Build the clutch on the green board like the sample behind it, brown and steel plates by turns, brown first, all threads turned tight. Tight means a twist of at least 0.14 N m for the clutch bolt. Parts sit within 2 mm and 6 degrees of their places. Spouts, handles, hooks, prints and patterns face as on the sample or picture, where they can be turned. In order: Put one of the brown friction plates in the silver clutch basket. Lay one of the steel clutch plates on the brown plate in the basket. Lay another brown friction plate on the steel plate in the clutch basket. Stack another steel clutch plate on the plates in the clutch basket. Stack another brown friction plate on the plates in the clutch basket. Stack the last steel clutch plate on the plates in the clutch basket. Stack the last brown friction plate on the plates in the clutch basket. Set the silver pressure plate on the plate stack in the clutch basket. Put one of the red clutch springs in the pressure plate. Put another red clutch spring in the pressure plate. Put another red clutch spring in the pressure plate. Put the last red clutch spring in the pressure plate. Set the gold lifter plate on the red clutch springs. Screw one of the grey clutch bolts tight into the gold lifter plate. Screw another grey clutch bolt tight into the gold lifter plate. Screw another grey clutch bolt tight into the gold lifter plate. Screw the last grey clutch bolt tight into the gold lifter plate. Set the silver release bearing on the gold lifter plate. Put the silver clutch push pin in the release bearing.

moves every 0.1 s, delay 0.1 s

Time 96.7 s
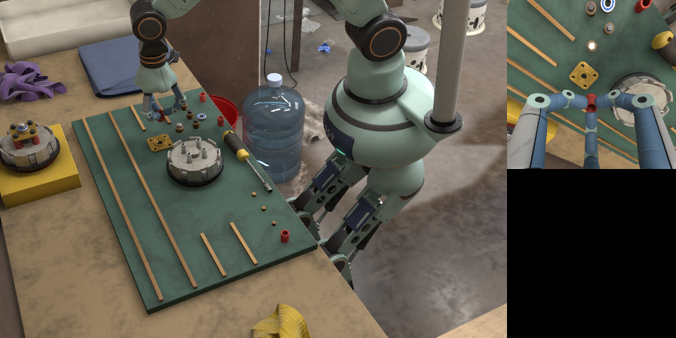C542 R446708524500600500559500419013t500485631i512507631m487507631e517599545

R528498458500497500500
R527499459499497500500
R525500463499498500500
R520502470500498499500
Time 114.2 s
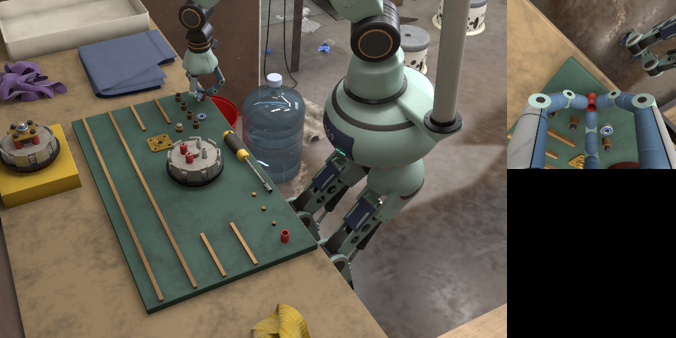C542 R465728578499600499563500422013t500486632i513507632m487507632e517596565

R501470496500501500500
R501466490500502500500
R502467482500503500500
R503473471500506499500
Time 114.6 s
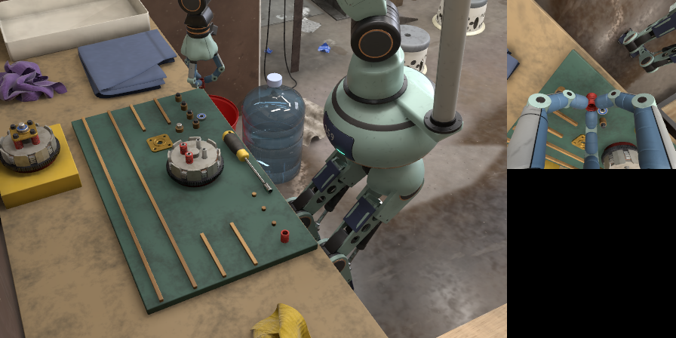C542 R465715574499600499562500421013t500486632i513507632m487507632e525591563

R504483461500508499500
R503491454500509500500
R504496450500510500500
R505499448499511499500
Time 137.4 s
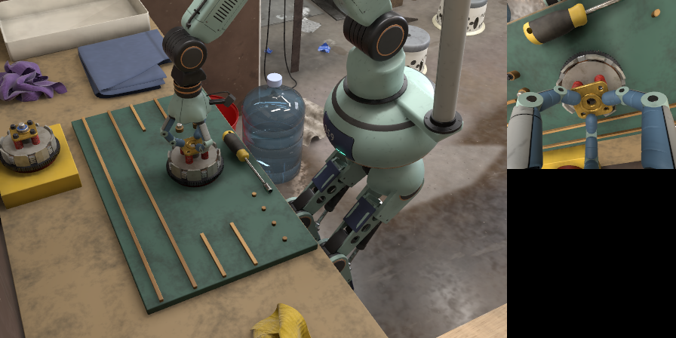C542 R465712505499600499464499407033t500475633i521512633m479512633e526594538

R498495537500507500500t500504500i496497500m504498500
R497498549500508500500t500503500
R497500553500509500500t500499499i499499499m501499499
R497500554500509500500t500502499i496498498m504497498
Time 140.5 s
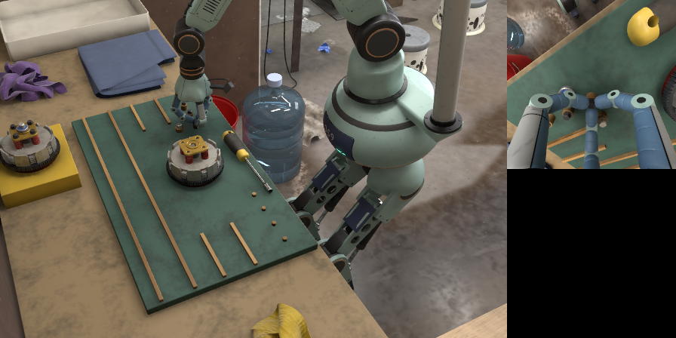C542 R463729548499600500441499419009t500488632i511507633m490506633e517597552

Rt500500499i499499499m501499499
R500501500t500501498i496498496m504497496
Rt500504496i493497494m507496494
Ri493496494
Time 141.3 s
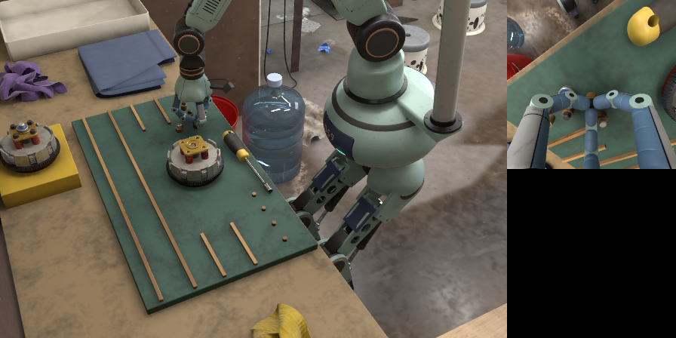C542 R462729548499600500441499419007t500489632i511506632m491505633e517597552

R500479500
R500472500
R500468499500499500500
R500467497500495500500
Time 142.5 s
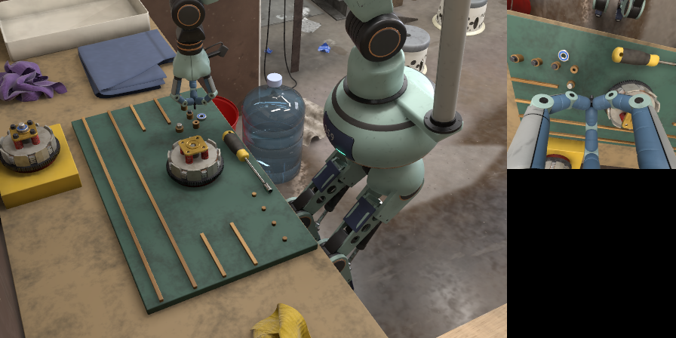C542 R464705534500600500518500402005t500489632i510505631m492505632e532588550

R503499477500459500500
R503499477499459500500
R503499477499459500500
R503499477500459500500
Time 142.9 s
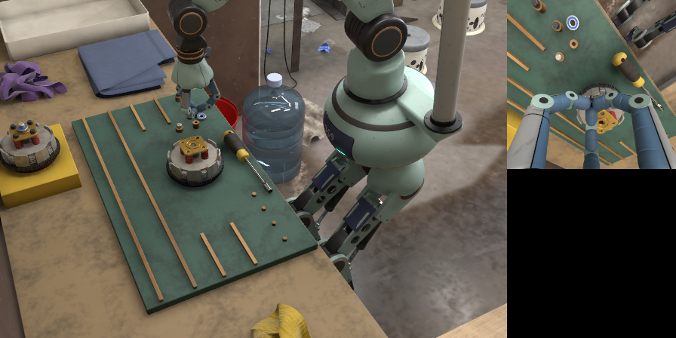C542 R466704524500600500572500431005t500489632i510505631m492505632e532588547

R503499477500460500500
R503500478499461500500
R502502482499467500500
R501504487500475500500
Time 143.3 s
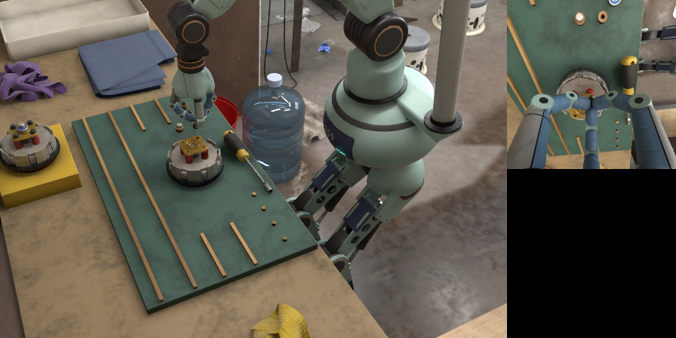C542 R467704514500600499599500484005t500489632i510505631m492505632e531589543

R501504493500486500500
hold
hold
R500500500
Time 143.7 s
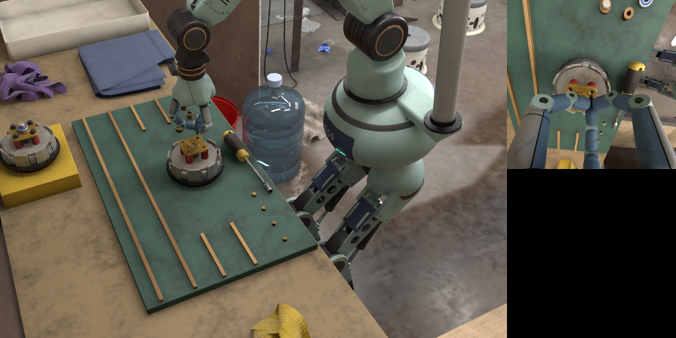C542 R468705510500600500600500508005t500489632i510505631m492505632e530590542

Rt500505497i494498497m506496495
hold
hold
R500504500
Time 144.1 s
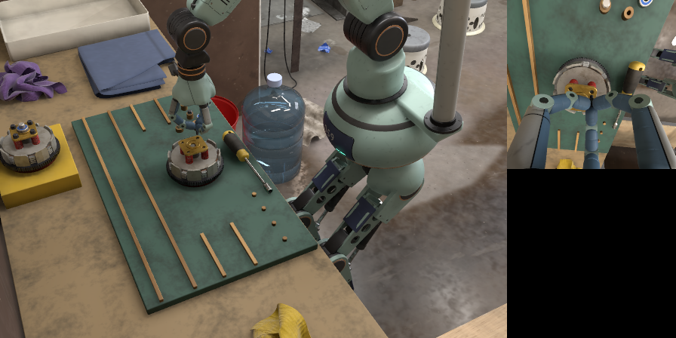C542 R468705510500600499600500508005t500489632i509505632m492505632e530590542

R499507500
R499509500
R500510500500501500500
R500510500
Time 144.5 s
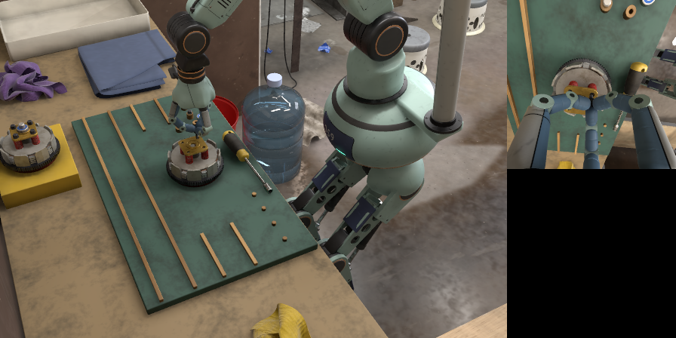C542 R467708510500600499600500508005t500490632i509506632m492505632e529591541

R500509500
R500509501
Rt500503498i494495496m507495496
R499508500
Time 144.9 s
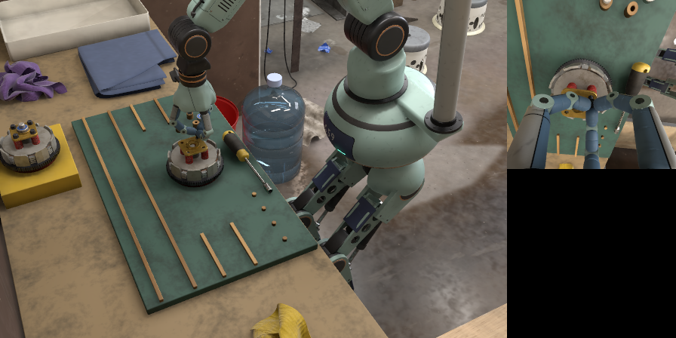C542 R468710511500600499600500507005t500490631i509507631m491506631e528592541

hold
hold
R498504500
R498500500
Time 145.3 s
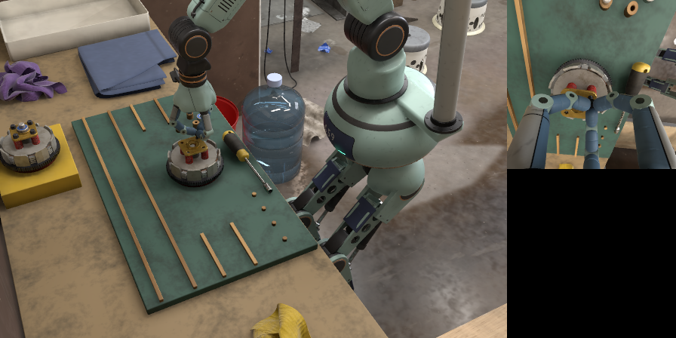C542 R468710510500600499600500507005t500489630i509507630m491505631e528592541

R499496500
R500493501
R500493500
R500495500
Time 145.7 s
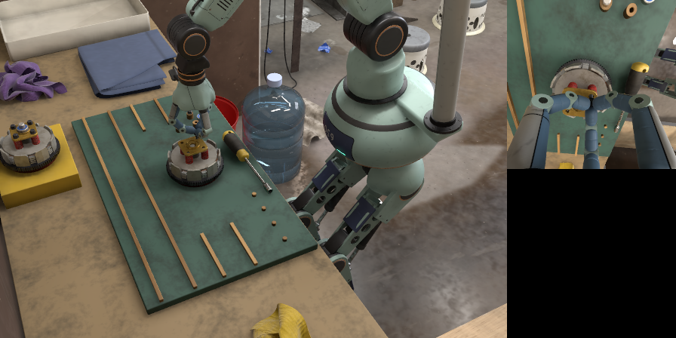C542 R468708511500600499600500507005t500489631i509505632m492504632e529591541

hold
hold
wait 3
R500502500
R501503499
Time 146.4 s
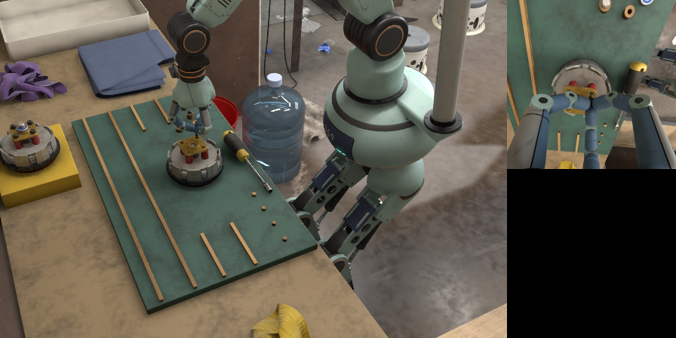C542 R468707511500600499600500507005t500489632i509505632m492504632e530591541

R501503499
R501503500
R501503500
R500502500
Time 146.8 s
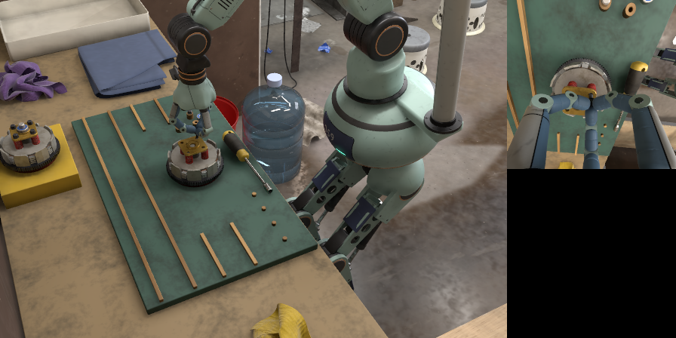C542 R468708510500600499600500507005t500489631i509505632m492504632e529591541

R500503500
R500503500
R500503500
R500503500
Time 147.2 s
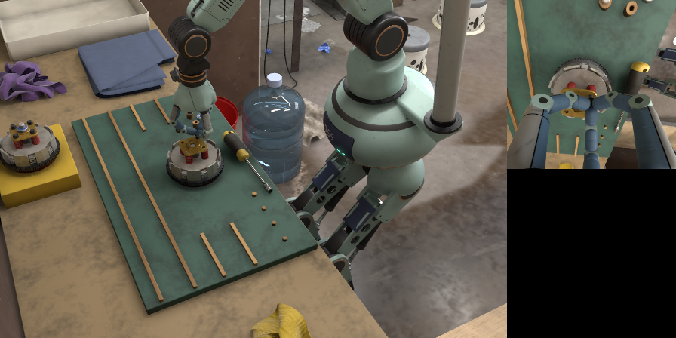C542 R468710510500600499600500507005t500489632i509505632m492504632e529592541

R500503500
R500502500
hold
hold
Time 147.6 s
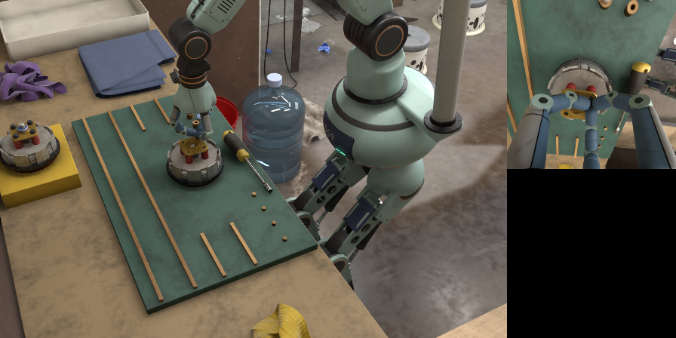C542 R468711510500600499600500507005t500489632i509505632m492504632e528592541

hold
R500501500
R500502500
R499503500
R499503501
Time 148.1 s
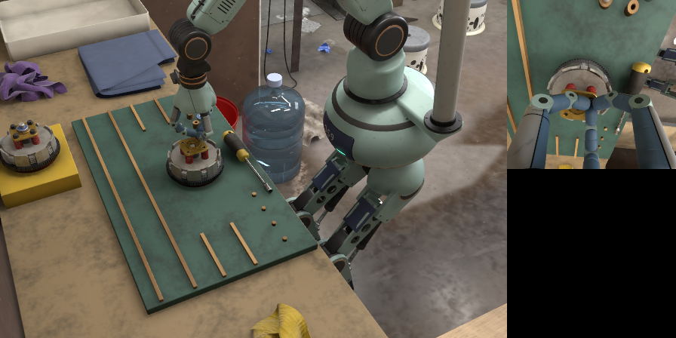C542 R468711510500600499600500507005t500489632i510505632m492504632e528592541

hold
hold
hold
R500504500500511500500
R500504500500524500500
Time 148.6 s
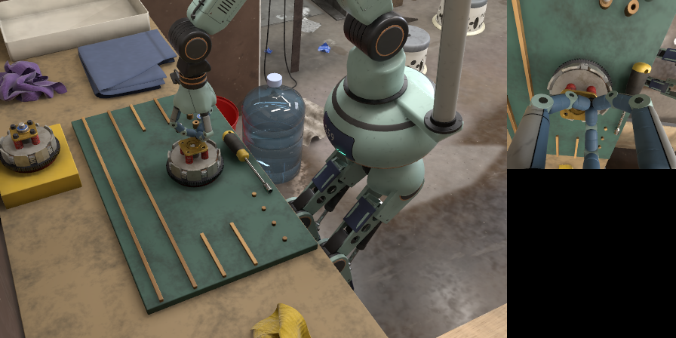C542 R468711510500600499600500507005t500489631i510505632m492504632e528592540

R500503500500536500500
R499503500500545499500
R499503500500550499500
R500503500501552500500
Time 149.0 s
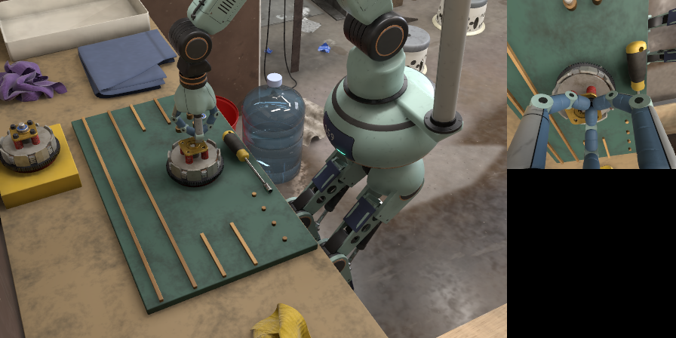C542 R468711510500600499591500458005t500489631i510505631m492504632e528592541

R500503500501552500500t500505498i493497496
R500503500500551499500
R500503500500551499500
R500503500500552500500
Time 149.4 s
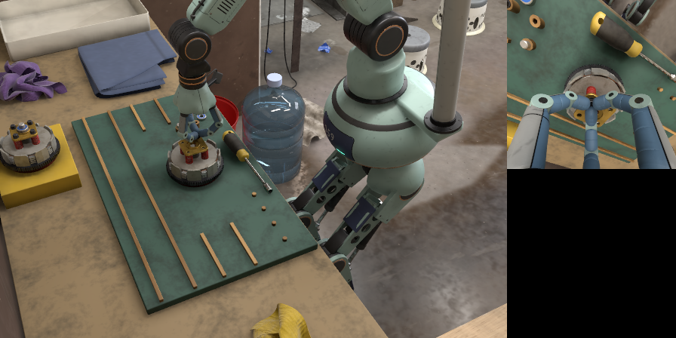C542 R468711510500600499537499407005t500489632i510505632m492504632e528592540

R500503500500552500500
R500503500500551500500
R500503500500552499500
R500503500500552499500
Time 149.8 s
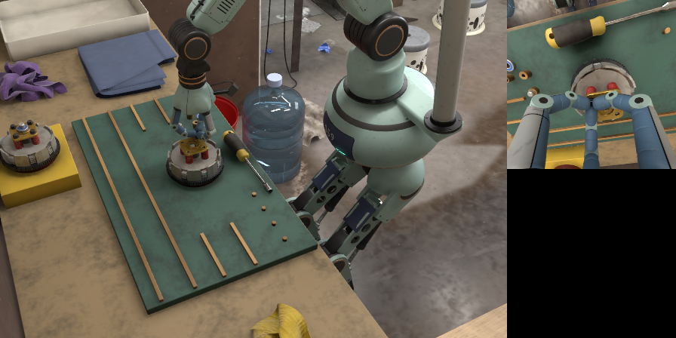C542 R467711511500600499463499407005t500489632i510505632m492504632e528592541

R500503500500551500500
R500503500501551500500
R501503500500552500500
R500503500500552500500
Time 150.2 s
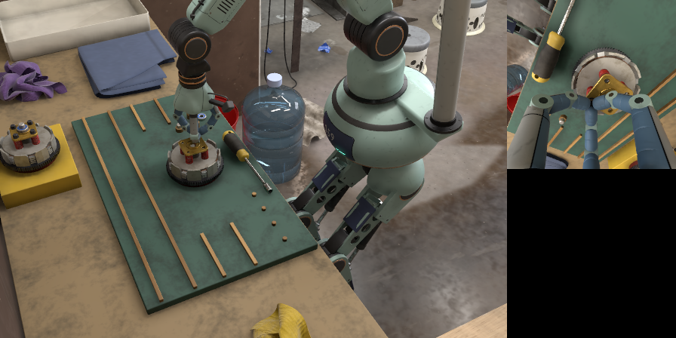C542 R467711511500600500409500459005t500489632i510505632m492504632e528592540

R500503500500551500500
R500503500500551499500
R500503500500552499500
R500503499500552500500
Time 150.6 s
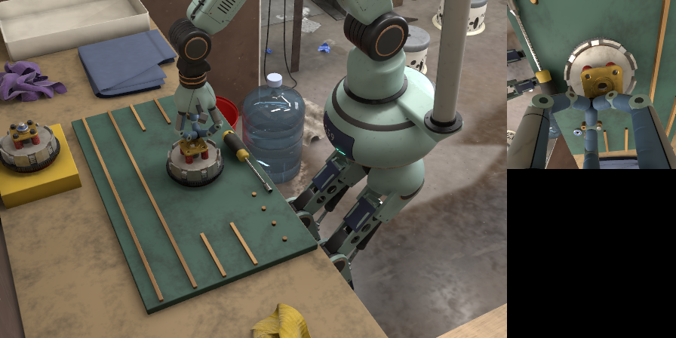C542 R468711511500600499406500534005t500489632i510506632m492504632e528592541

R500503499501552500500
R500503499501551500500
R500503499500552500500
R500503500500552500500
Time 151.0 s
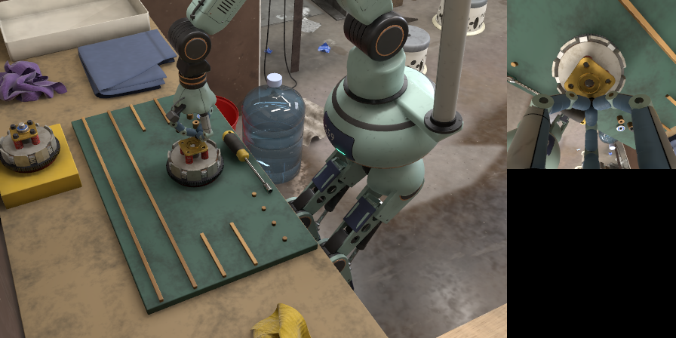C542 R468711511500600500455500589005t500489632i509506632m492504632e528592540

R500503500500552500500
R500503499500548500500
R500503500500531500500
hold
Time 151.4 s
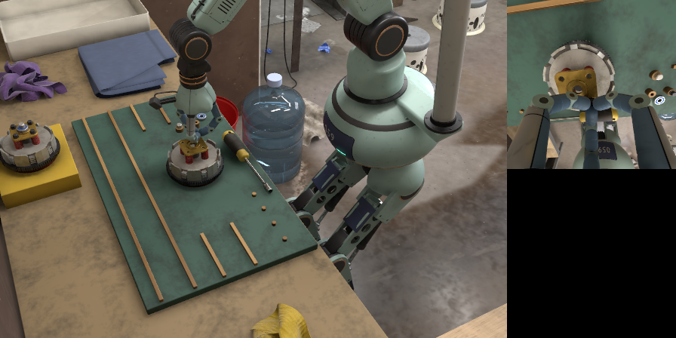C542 R468711511500600499528501596005t500489632i510506632m492505632e528592541

hold
hold
R499503500t500502499i496499498m504498498
R499502500500496500500t500501500i499500500m501500500
R499502500500485500500t500498500i502501500m498501500
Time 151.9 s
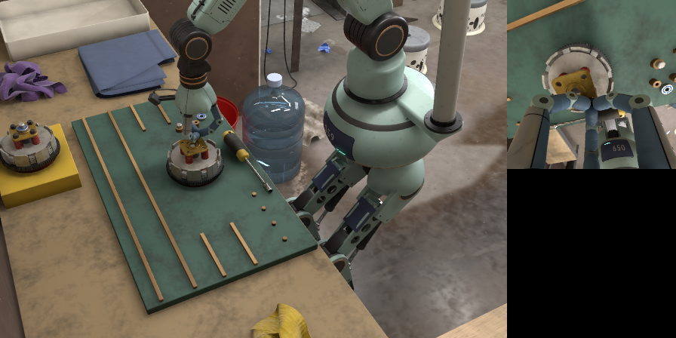C542 R468711511500600499537501593005t500489632i509506632m492505632e528592541

R499502500500472500500t500496500i504502500m497502500
R499502500500459500500
R500501500500450500500i502501500
R500500500500446500500m499501500
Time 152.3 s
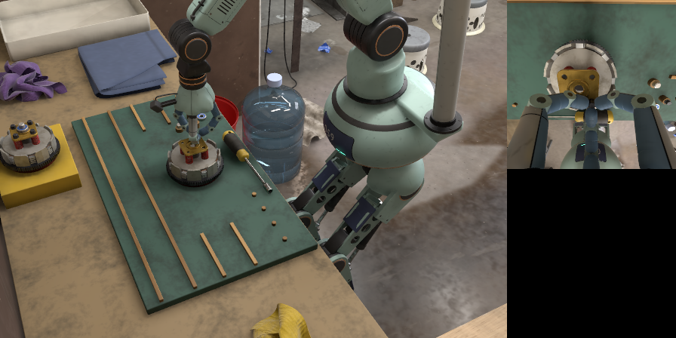C542 R468712511500600499498501600011t500486632i512507632m489506632e528592540

R500500500500444500500
R500500500500445500500m498501500
R500500500500445500500i500500501
R500500500500446500500t500499501
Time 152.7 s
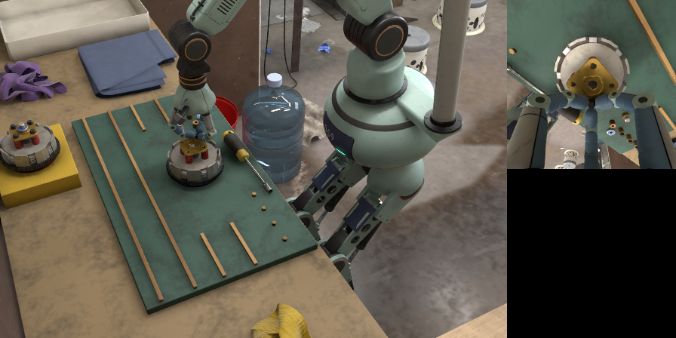C542 R468712511500600499426500567013t500485632i513508632m488507632e528592540

R500500500500444500500
R500500500500444500500
R500500500500445500500i501500500
R500500500500445500500
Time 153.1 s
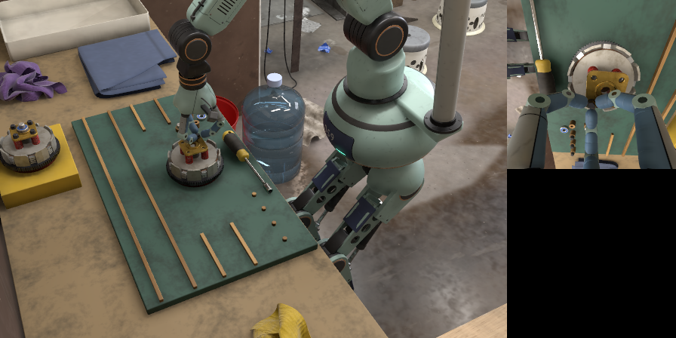C542 R468712511500600500400500491014t500485633i513508633m487507632e528592540

R500500500500445500500
R500501500500445500500
R500501500500445500500
R500500500500445500500
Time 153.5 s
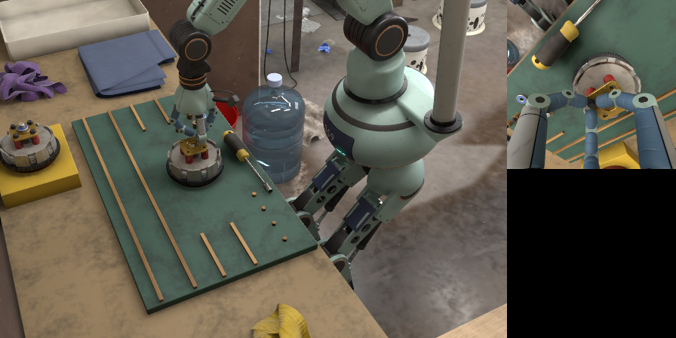C542 R468712511500600499440499420015t500485633i514508633m487507632e528592540

R500500500500445500500
R500500500500445500500
R500500500500445500500
R500500500500445500500
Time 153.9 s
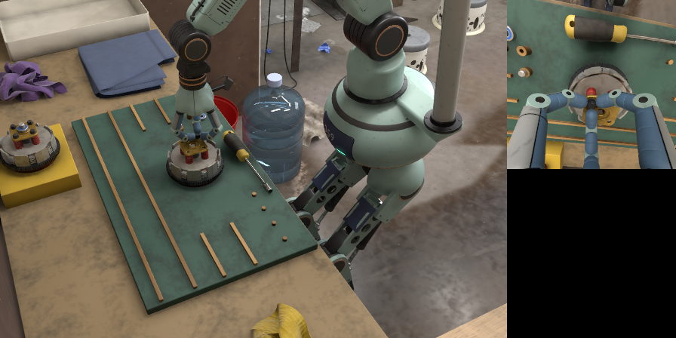C542 R468712511500600499518499402015t500485633i514508633m487507632e528592540

R500500500500445500500
R500500500500444500500
R500500500500444500500
R500500500500445500500
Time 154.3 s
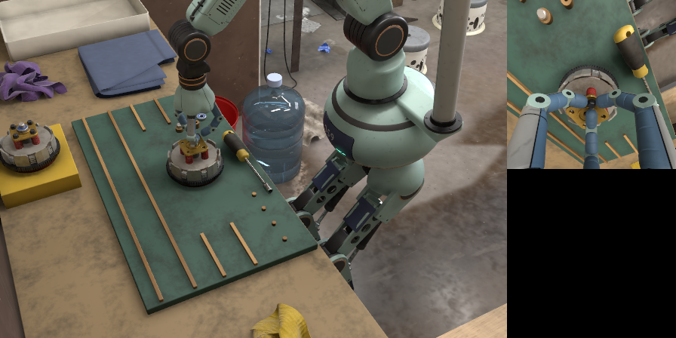C542 R468712511500600499585499447015t500485633i514508633m487507632e527592540

R500500500500449500500
R500500500500468500500
hold
R500500500499498500500
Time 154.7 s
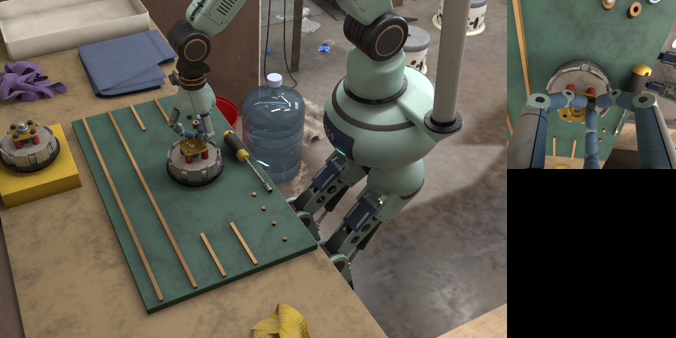C542 R468712511501600500599499513015t500485633i514508633m487507632e527593540

hold
hold
R500500500500502500500t500505500i496498500m504498501
R500500500501505500500
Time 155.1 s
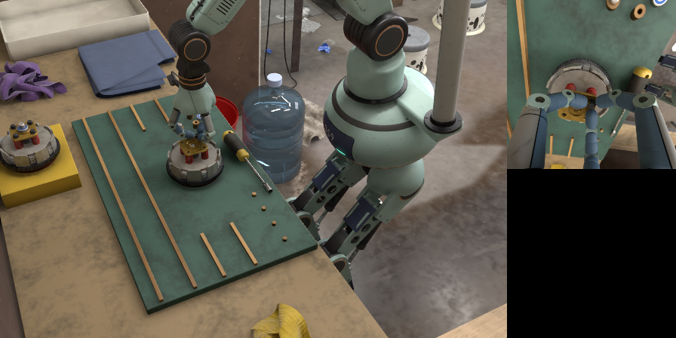C542 R468712511501600499599500514015t500485633i514508633m487507632e527592540

R500500500501515500500t500505500i496497500m504498500
R500500500500527500500i495497500m505497500
R500500500500541500500t500500499i499500499m501499499
R500500500500550500500t500503497i495498496m505497496
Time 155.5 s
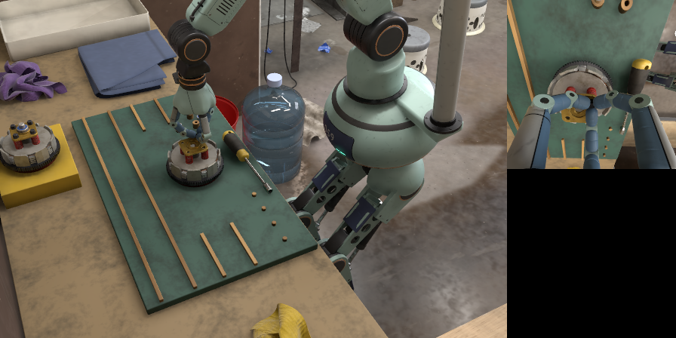C542 R468712511500600500600500492007t500489633i510505633m490506633e527592540

R500501500500554500500t500507495i492496493m509494492
R500500500500555500500t500508495i489495492m511493491
R500500500500556500500m510494492
R500500500501556500500
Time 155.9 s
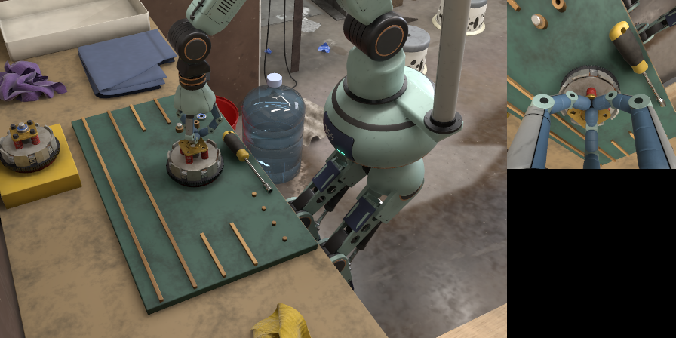C542 R468712511500600499565499424005t500490632i509506632m491505632e528592540

R500500500501555500500
R500500499500555500500i491494492
R500500500500556500500
R500500500500556500500
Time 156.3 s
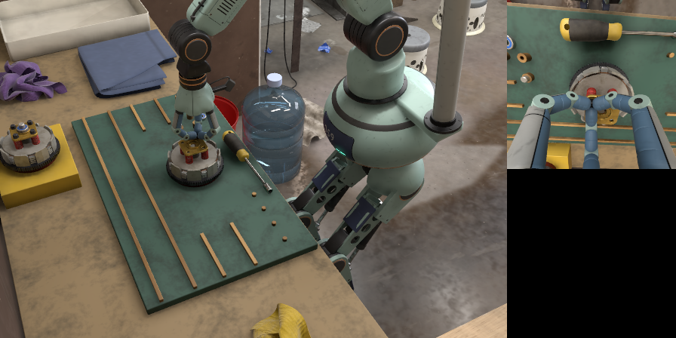C542 R468712511500600500488500401005t500490632i509506632m491505632e528592540

R500500500500555500500
R500500500500555500500
R500500500500555500500
R500500500500555500500
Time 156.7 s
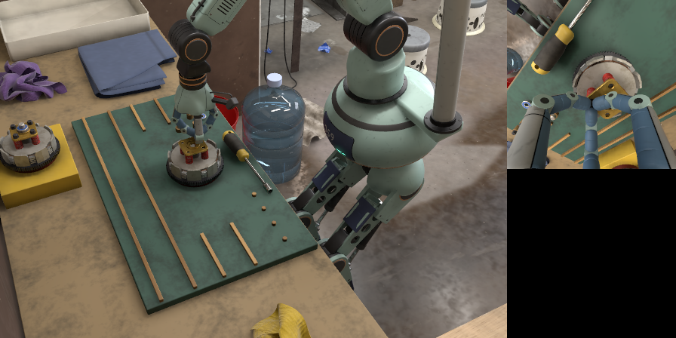C542 R468712511500600500418500442005t500490632i509506632m491505632e528592540

R500500500500555500500
R500500500500556500500
R500500500500556500500
R500500500500555500500i491493493
